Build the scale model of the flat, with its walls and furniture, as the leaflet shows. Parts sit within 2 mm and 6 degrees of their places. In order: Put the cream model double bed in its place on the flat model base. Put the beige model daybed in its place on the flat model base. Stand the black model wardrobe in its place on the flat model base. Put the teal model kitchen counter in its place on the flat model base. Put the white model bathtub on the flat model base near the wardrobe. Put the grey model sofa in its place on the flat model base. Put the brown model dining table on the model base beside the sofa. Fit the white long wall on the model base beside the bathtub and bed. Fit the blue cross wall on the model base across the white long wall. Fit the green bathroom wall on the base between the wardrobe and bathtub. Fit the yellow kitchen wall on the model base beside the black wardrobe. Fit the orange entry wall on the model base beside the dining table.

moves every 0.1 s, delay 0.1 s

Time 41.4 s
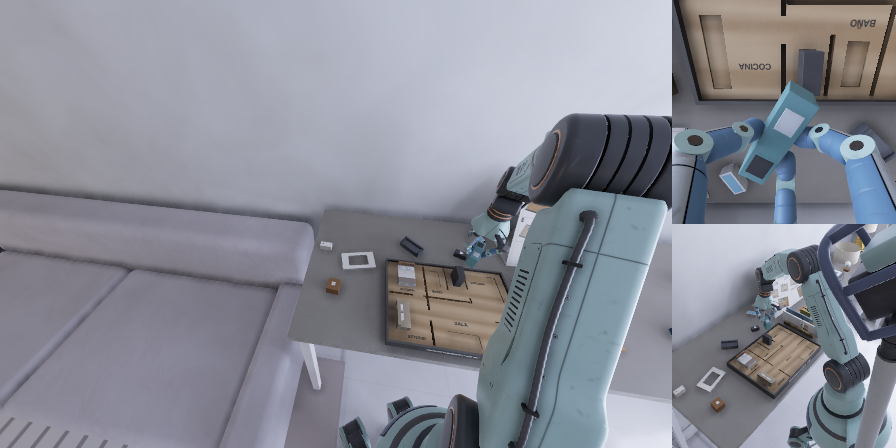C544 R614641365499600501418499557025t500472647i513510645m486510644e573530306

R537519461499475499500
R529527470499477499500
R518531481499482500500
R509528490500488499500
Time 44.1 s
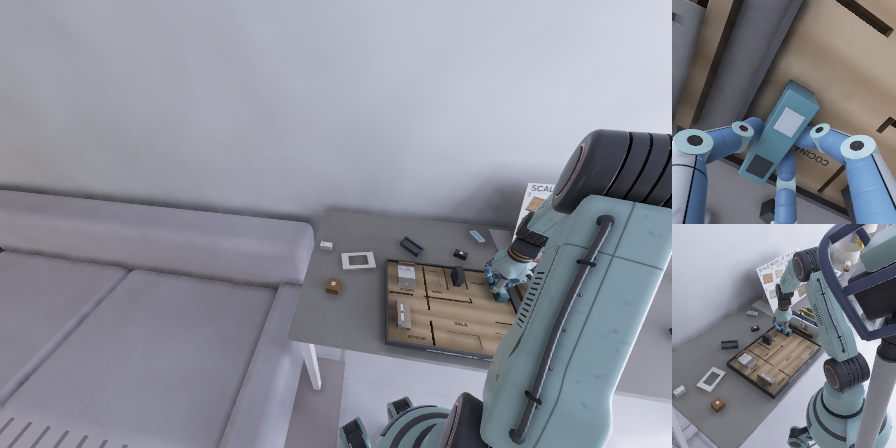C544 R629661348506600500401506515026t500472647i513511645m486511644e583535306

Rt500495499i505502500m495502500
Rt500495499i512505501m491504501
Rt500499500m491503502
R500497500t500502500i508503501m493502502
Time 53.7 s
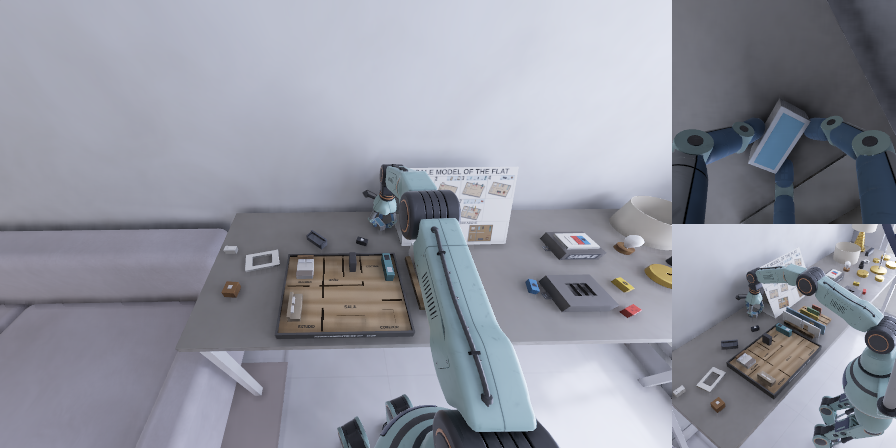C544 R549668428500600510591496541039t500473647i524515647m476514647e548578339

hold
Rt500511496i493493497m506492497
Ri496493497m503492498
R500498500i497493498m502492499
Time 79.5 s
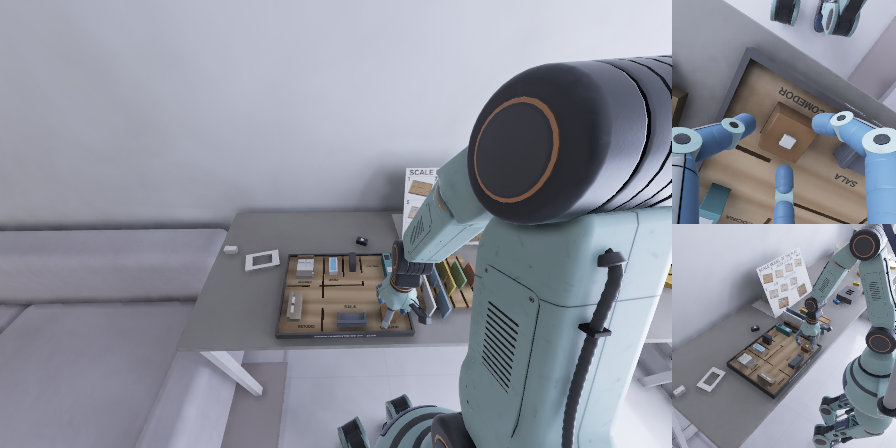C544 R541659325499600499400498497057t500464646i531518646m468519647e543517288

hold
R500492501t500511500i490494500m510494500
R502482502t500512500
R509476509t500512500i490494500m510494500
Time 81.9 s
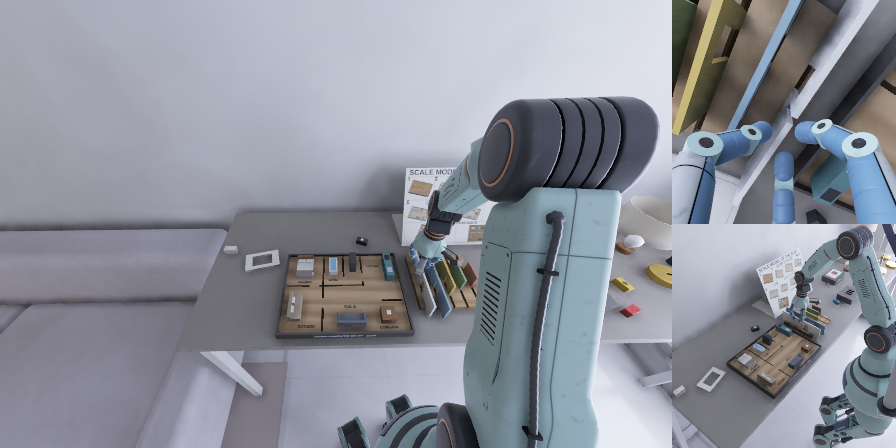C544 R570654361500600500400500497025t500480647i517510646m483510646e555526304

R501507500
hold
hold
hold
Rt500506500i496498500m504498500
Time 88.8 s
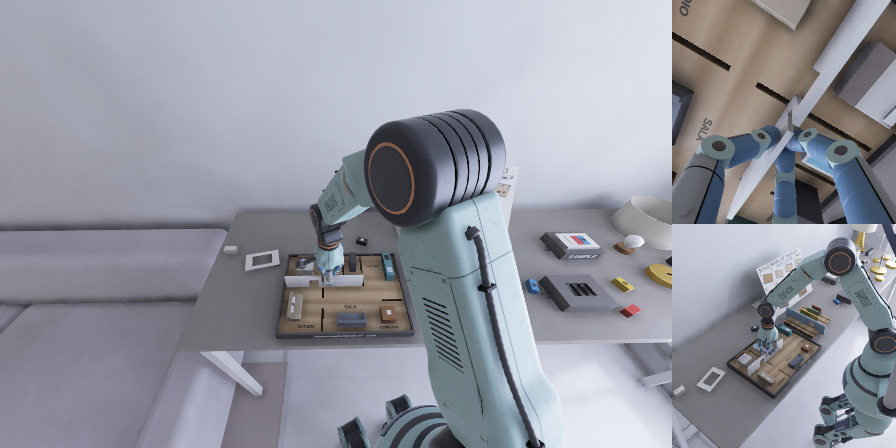C544 R495655351499600495496505600005t500487647i506506646m493506645e524529302

Rt500498499i502501499
hold
hold
R500489500t500489500i513506501m489506501
R503479500500502500500i514506501m487506501
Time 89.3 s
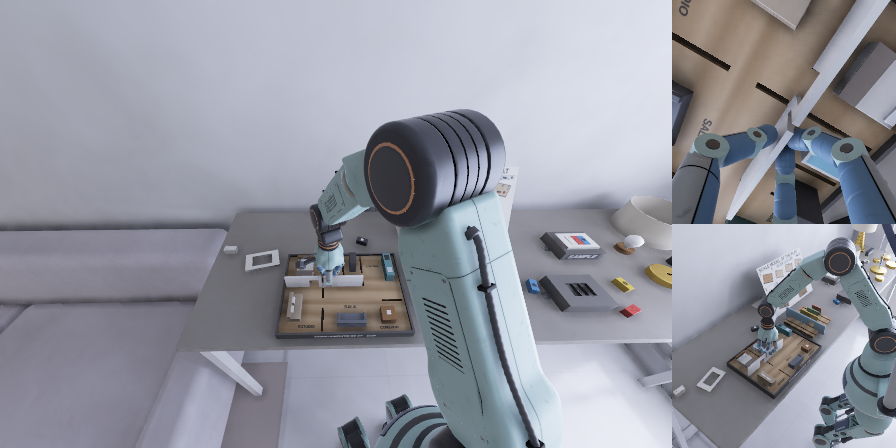C544 R495655351499600495496505600009t500485646i508507645m491507645e524529302

R519479500500509500500i512505501
R537484500500518499500m494503501
R550490500501525499500i503501500
R558495499501530500500
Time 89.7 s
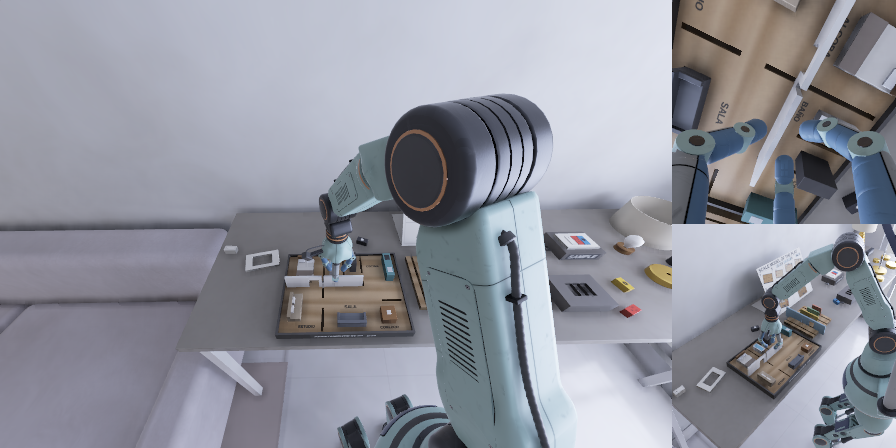C544 R504647351499600495510505599034t500474646i521513647m479512646e530524297

R560498499500531500500m499500500
R561499499500532499500
R561500499501532498500
R560500499501532498500
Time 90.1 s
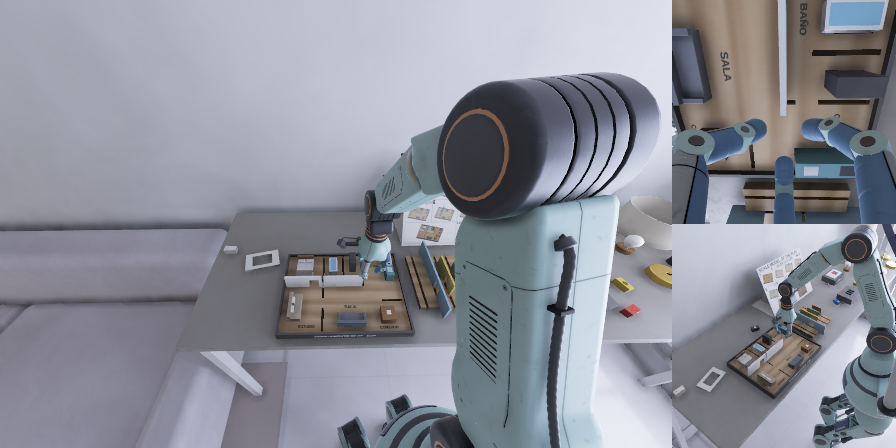C544 R530646351497600497554504584036t500474646i523513646m478513647e540520293

R561500500500532498500
R561500500500532498500
R560501499500531498500
R559502499500531498500
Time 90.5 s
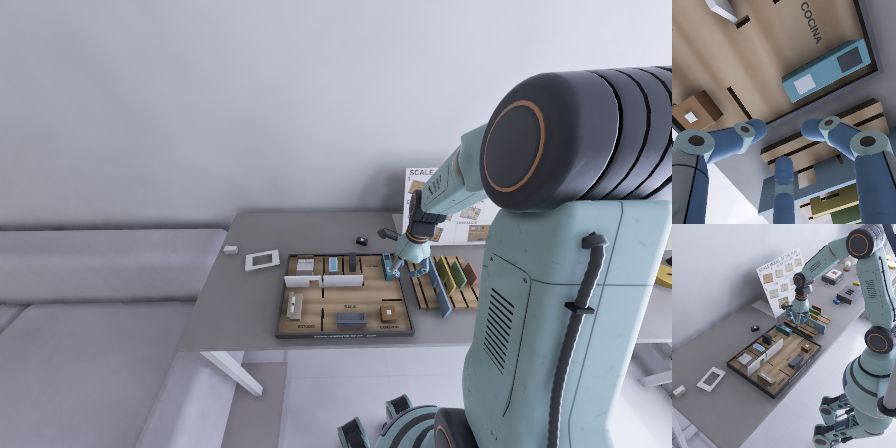C544 R556646351498600499587503549036t500474646i523513646m478513646e549519293

R553504500500528498500
R545505500500523498500
R530508500500514499500
R515511501500506499500
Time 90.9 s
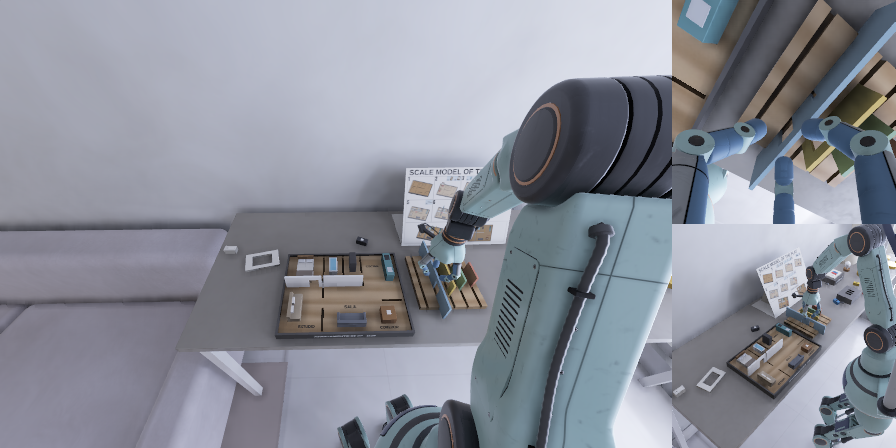C544 R579647351499600500600501508036t500474646i523513646m478513646e557521296

R506508501500502499500
hold
hold
hold
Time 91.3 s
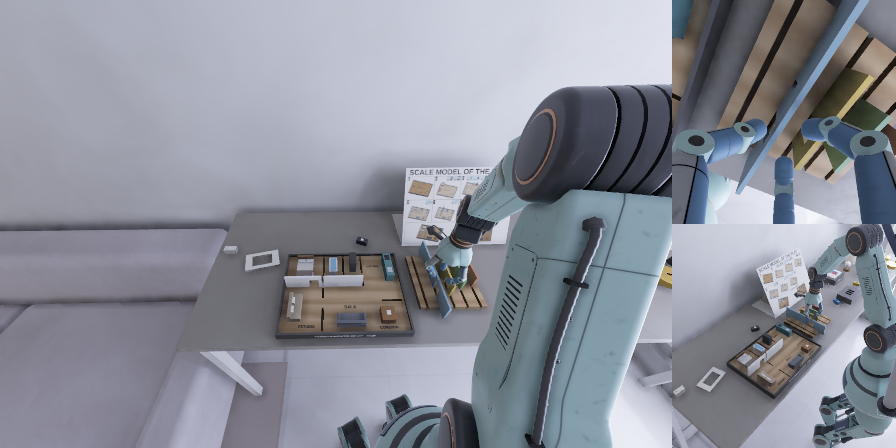C544 R584650351499600500600501503036t500474646i523513646m478513646e560523298

R500500500
R500501500t500505500i496498500m504498500
R499507500
R499513501500500499500t500505500i496498500m504498500
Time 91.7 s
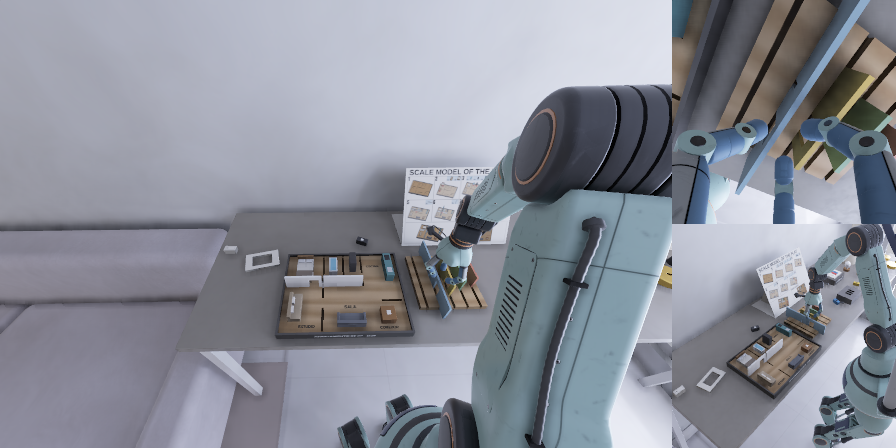C544 R584650351500600500600500503032t500476647i521512646m479512647e560523298

R499514501t500505500i496498500m504497500
R499512500t500505500i496498500m504497500
R499507500t500505500i496497500m504497500
Rt500505500i496497500m504498500
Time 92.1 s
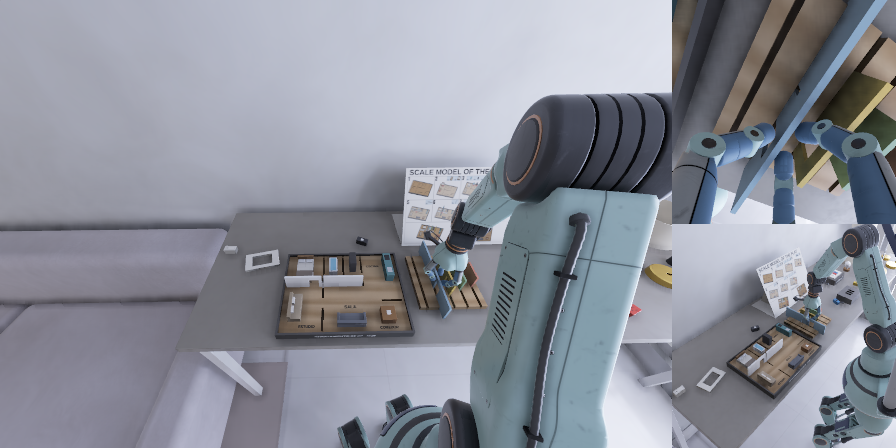C544 R583656351500600500600500503021t500483646i516510647m484509647e560525302

Rt500505500i496497500m505498500
Rt500505500i496498500m505498500
Rt500505500i496498500m505497500
Rt500499500i495497500m500499500
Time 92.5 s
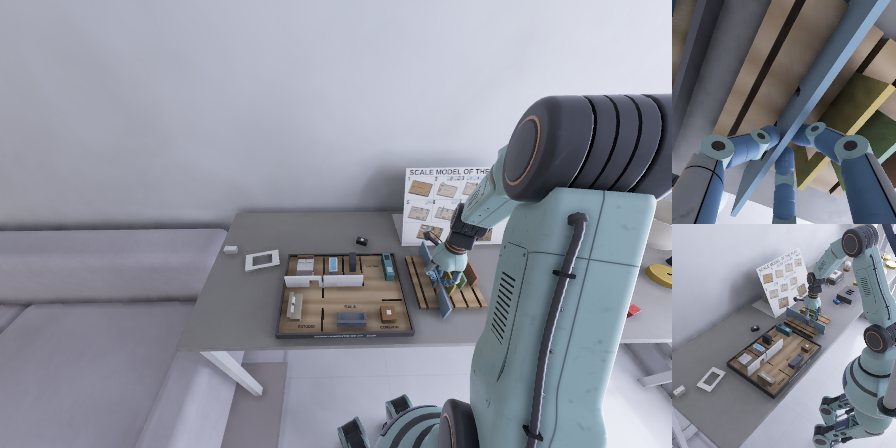C544 R583656351500600500600500503011t500488647i512508647m489507647e560525302

Ri495497499
Rt500499499i494496499
Ri495496499
Ri495496500
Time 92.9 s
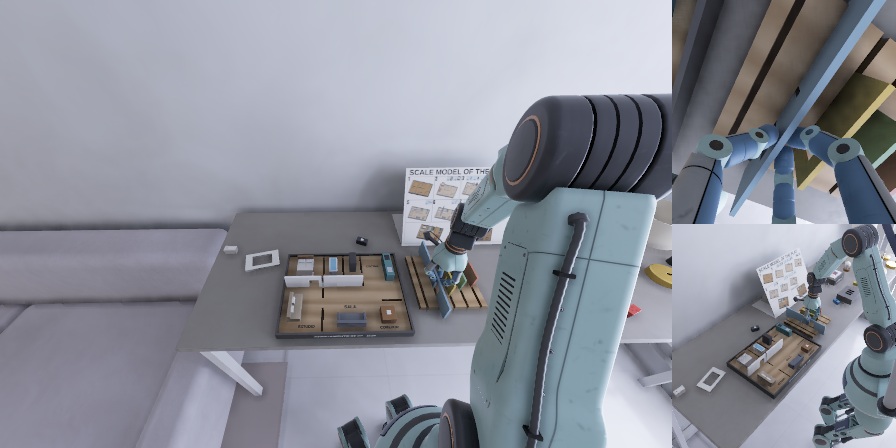C544 R583656351500600500600500503009t500486647i508505647m488507647e560525302

Rt500507497i494496496m508496496
Rt500513494i488492490m515492491
Rt500517491i483489485m519489487
Rt500515492i484489487m516490489
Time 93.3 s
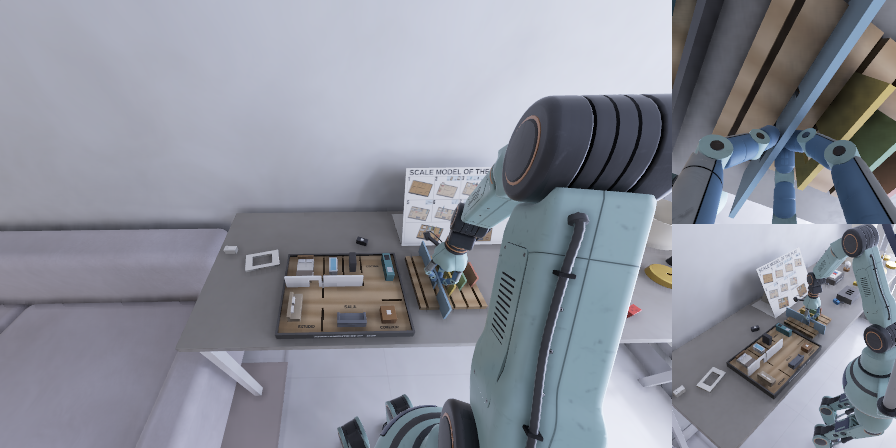C544 R583656351500600500600500503003t500487646i505505646m493505645e560525302

R500499500
R500491500i485489489
R499480500
R494469499
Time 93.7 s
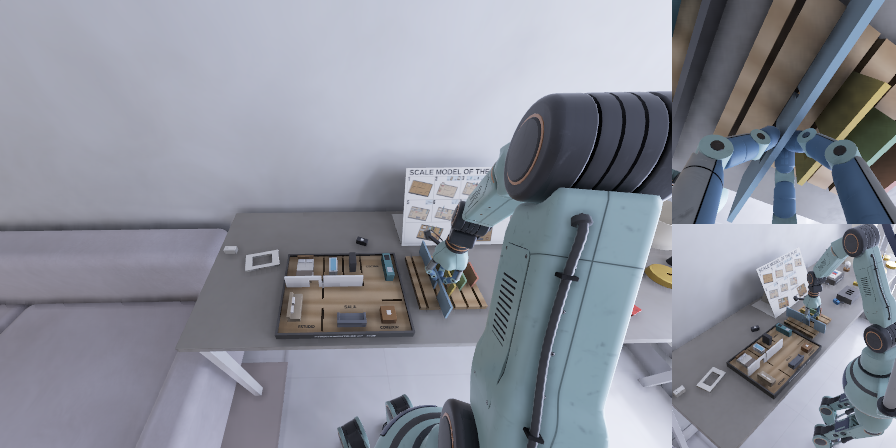C544 R583654351500600500600500503002t500488646i504504646m493505644e560524301

R487463498
R474466497
R462472496500500501500
R455480496
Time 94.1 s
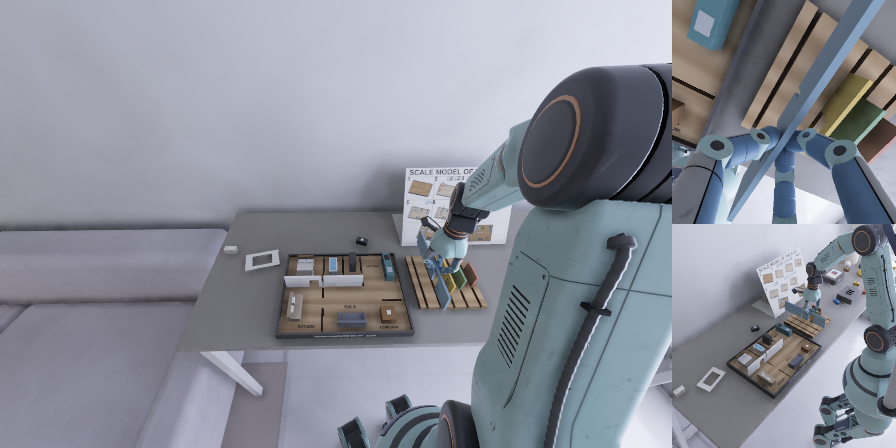C544 R574639350501600500600499503002t500488646i505504646m493505644e555518291

R451487495
R450494495
R449497495
R449499494499501502500
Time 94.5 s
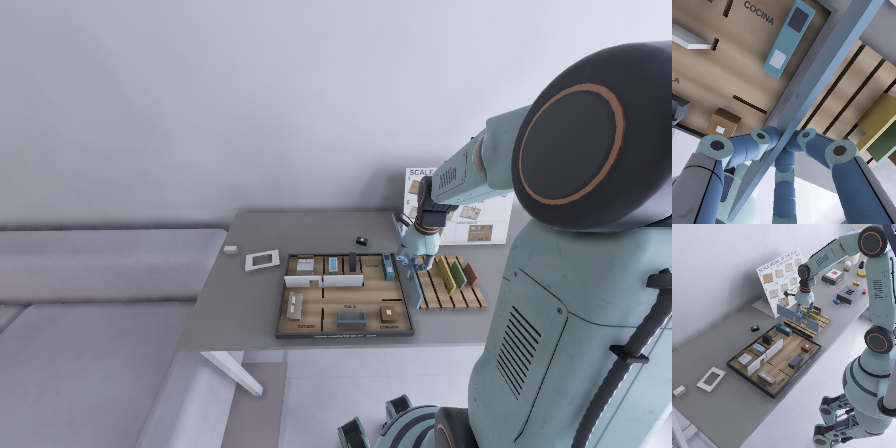C544 R553634348501600500600499503002t500488646i505504646m493505644e548514283

R448500494
R448500495
R449500495
R448500495
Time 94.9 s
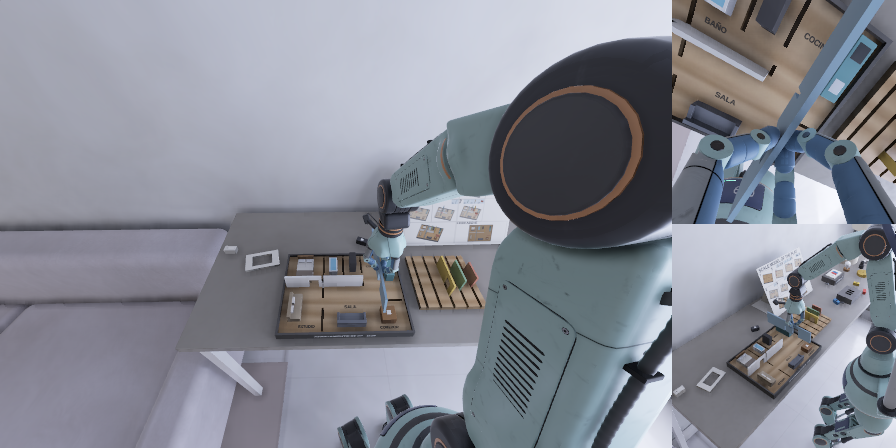C544 R531634345500600499600500502002t500488646i505504646m493505644e543514281

R448501495500500502500t500515492i484489488
R449502495
R450502495
R454503495
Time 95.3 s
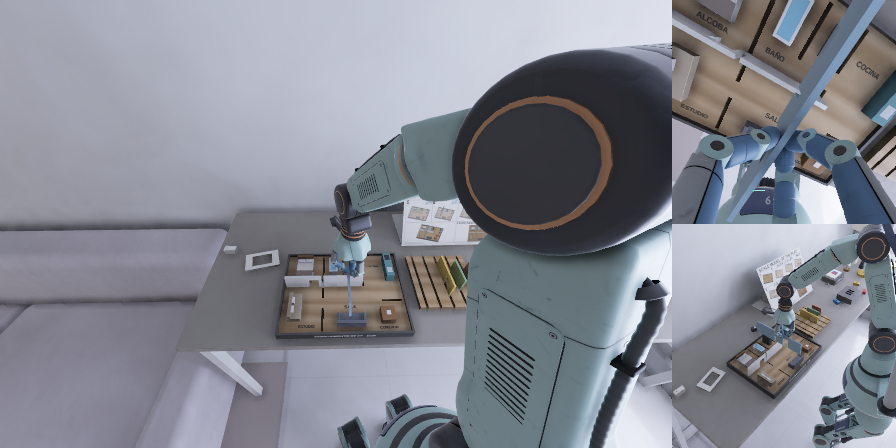C544 R508634343499600499600501502002t500488646i504504646m493505644e537515282

R461504496
R472506497
R483507499
R492505500500500502500
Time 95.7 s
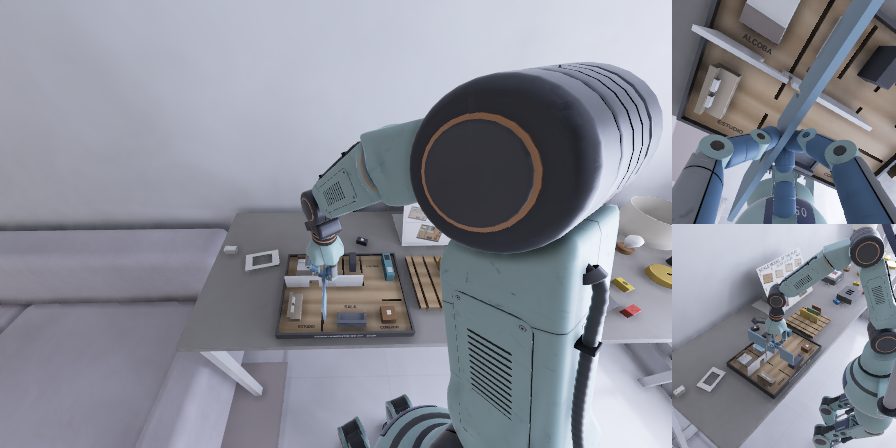C544 R493636341499600499600501502002t500488646i504505646m493505644e531517285

hold
hold
hold
R500501500
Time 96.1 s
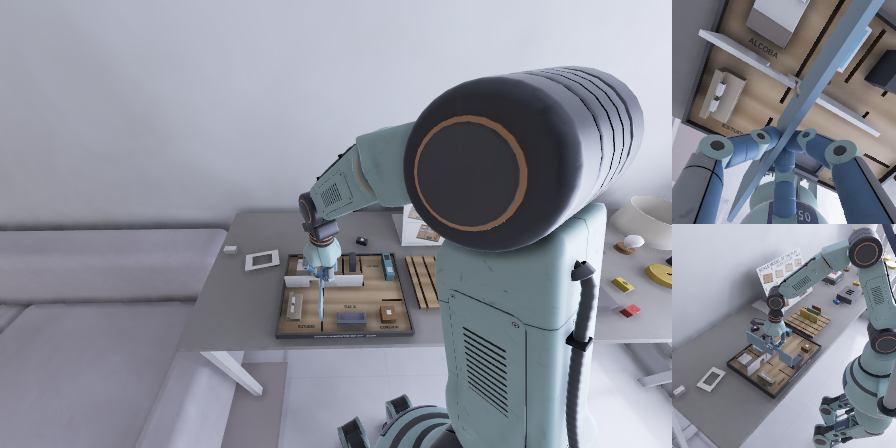C544 R492637341497600499600503502002t500488646i504505646m493505644e530518286

R500502499501500501500
R501504497503499502500
R501505497503499502500
R500505499502500502500
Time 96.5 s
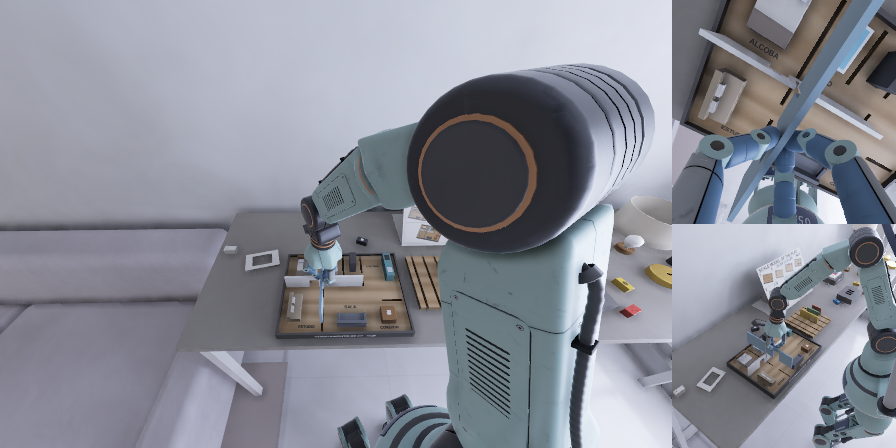C544 R492639340496600502600504503002t500488646i504505646m493505644e530518285

R500505500
R500506500500500500500
R500506500
R500505500
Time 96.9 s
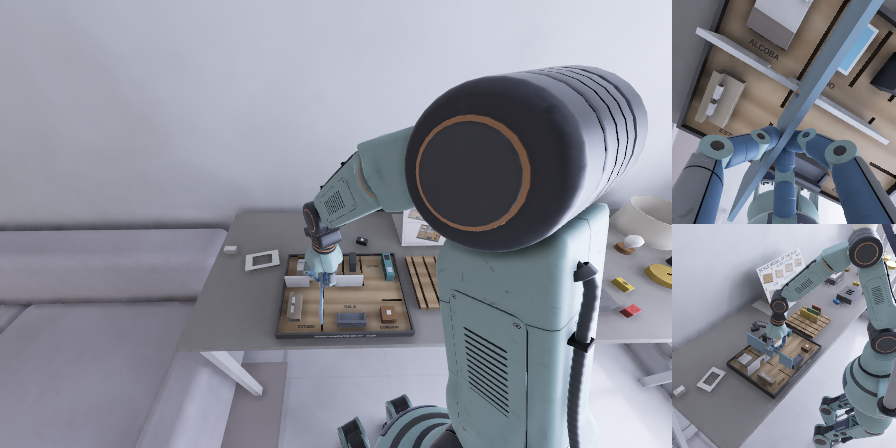C544 R492641340495600503600505503002t500488646i504504646m493505644e530518286

R500505500
R500506500
R500506500
R500505500
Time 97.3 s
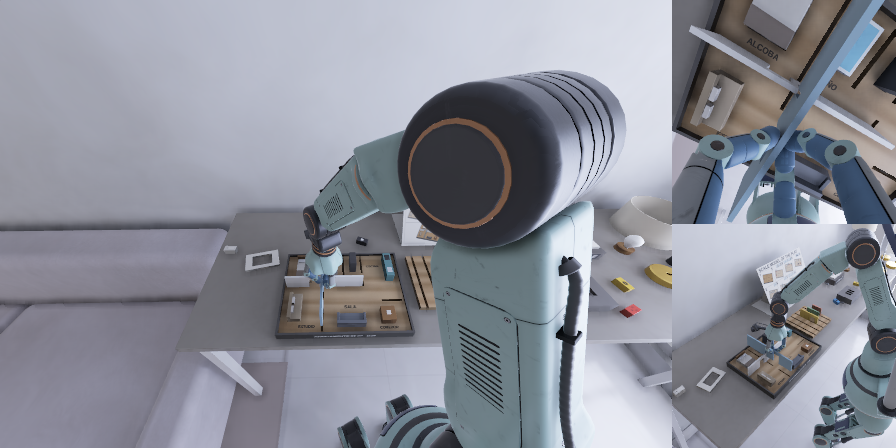C544 R492644340495600503600505503002t500488646i504505646m493505644e529519287

R500505500
R500505500
R500506500
R500506500
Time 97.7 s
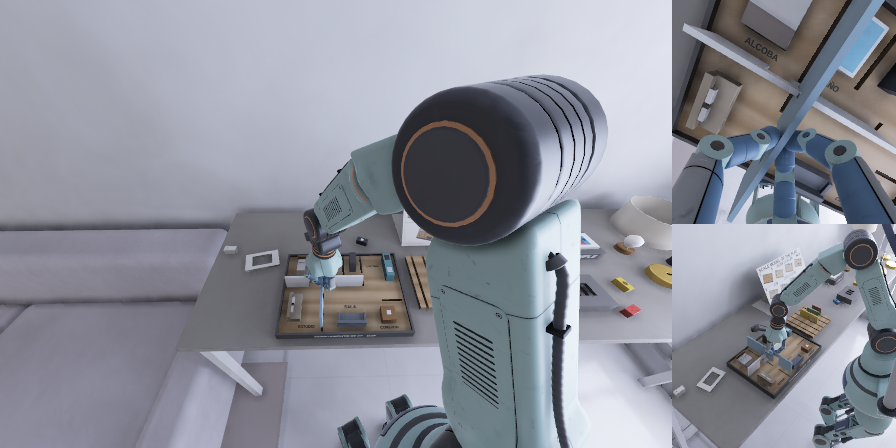C544 R492646340495600503600505503002t500488646i504505646m493505644e529520288

R500505500
R500505500
R500506499
R500506500
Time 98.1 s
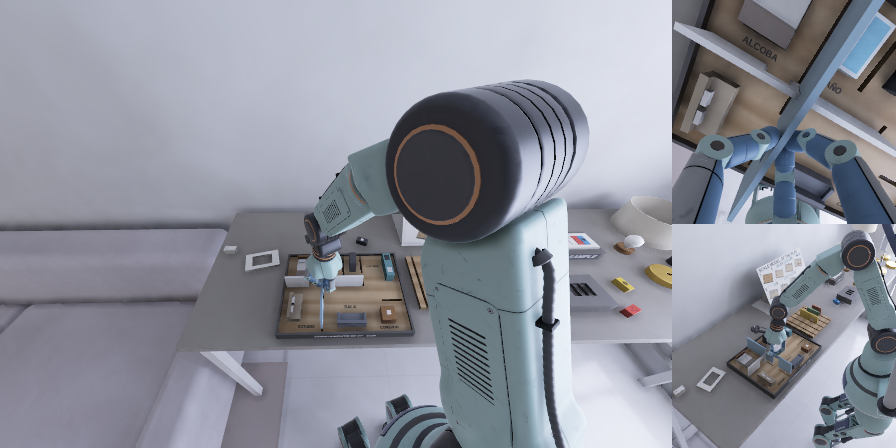C544 R492648340495600503600505503002t500488646i504505646m493505644e528521290

R500505500
R500505500
hold
hold
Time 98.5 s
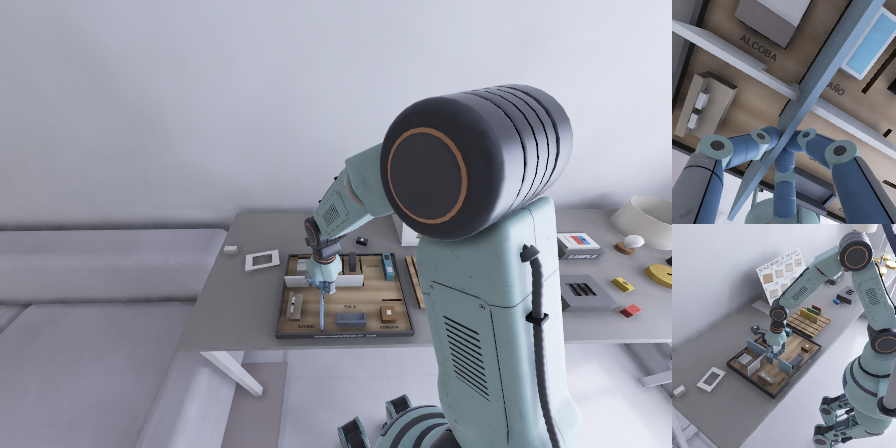C544 R492651340495600503600505503002t500488646i504505646m493505644e527522291

hold
R499504500501500499500
R499507500
R500506500
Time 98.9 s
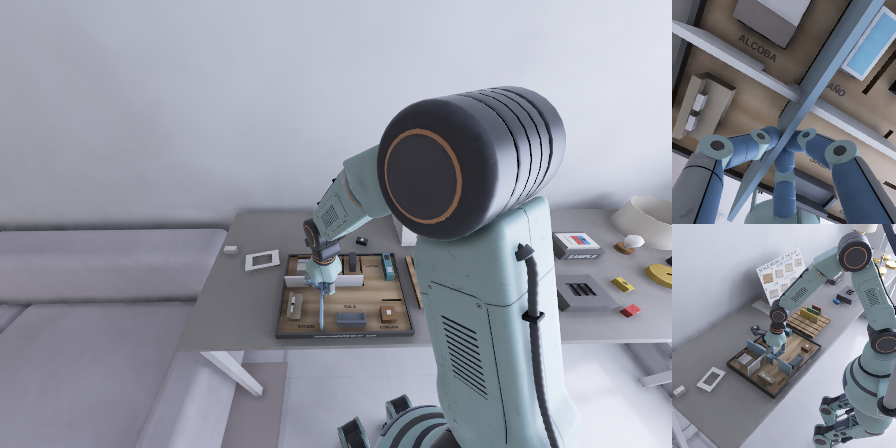C544 R492652340495600503600504503002t500488646i504505646m493505644e526522292

R500504500
hold
R499501500
hold
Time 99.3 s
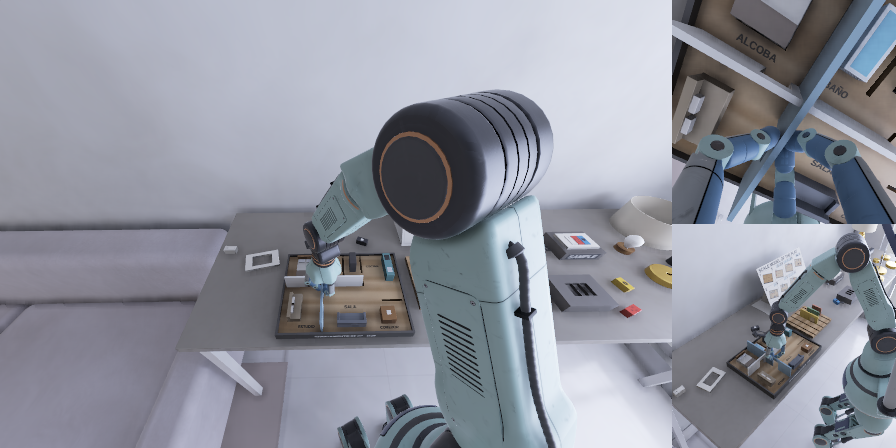C544 R492653340496600503600504503002t500488646i504505646m493505644e525523293

R500501499
R500502499
R501502501499500501500
R501503501
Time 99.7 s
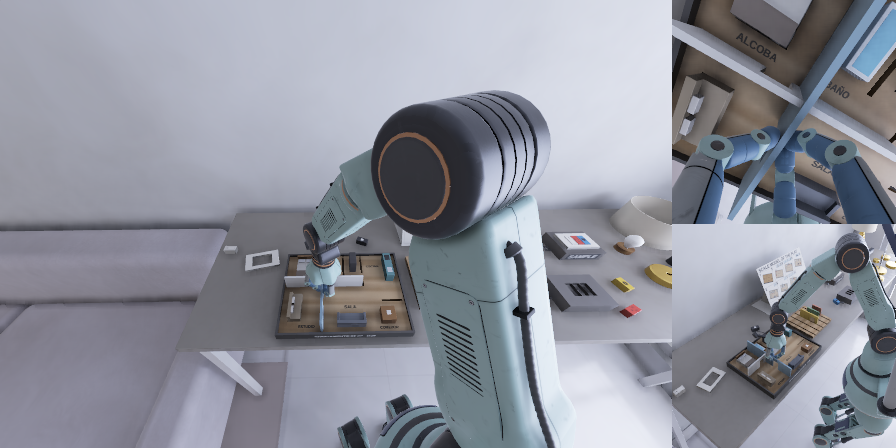C544 R491654340495600503600505503002t500488646i504505646m493505644e525523293

R500504501
R500503500
hold
hold
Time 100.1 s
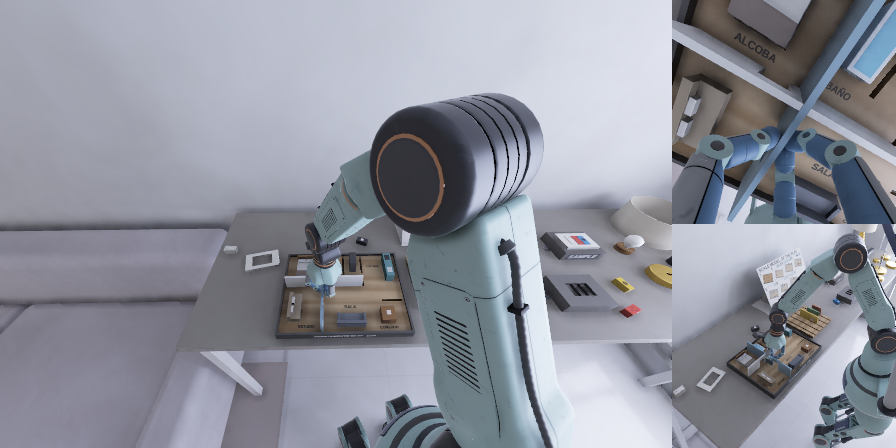C544 R492655340495600503600505503002t500488646i504505646m493505644e525524294

Rt500511494i488491491m511493493
R500500500t500504498i496497497m504497498
Rt500499500i501501500m499500500
Rt500497500i503502500m497502500
Ri502501500m498501500
hold
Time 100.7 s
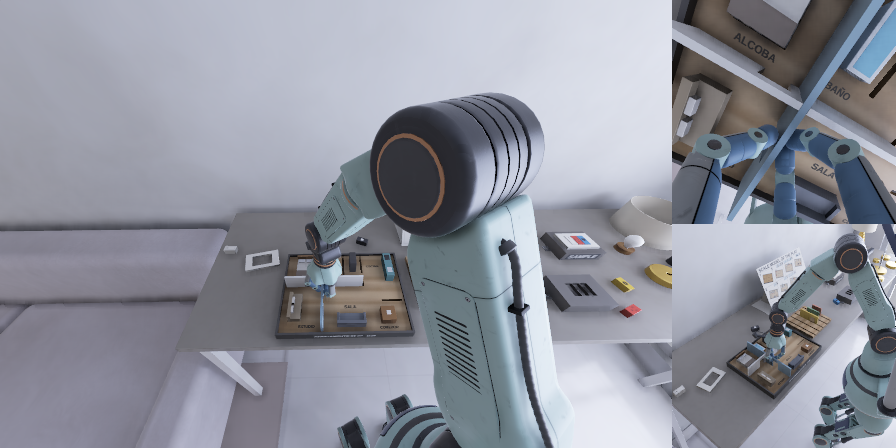C544 R492655340495600503600505503007t500485646i507506646m491506645e525524294

R500499500
R500495500t500501500i504502500m499500500
R500490500i505501500m497501501
R500487500
R500487500
